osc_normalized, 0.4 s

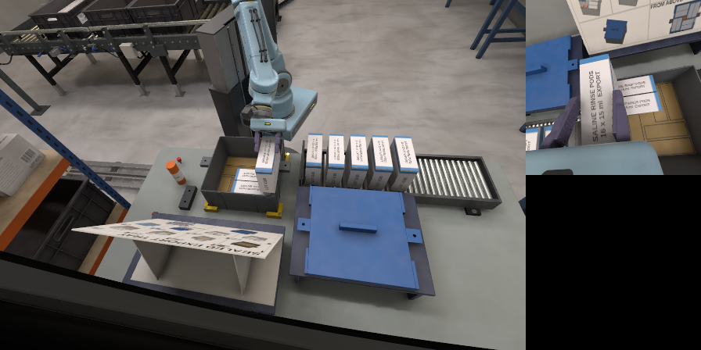R 261 -452 267, 28 -75 -60, -93 -36 1, 48. Base. Camera 583 -843 813, -38 46 -80, 85 51 -12

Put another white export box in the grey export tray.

[0.000, 0.000, 0.000, 0.000, 0.000, 0.000, -0.08, -0.527, -0.201, 0.000]
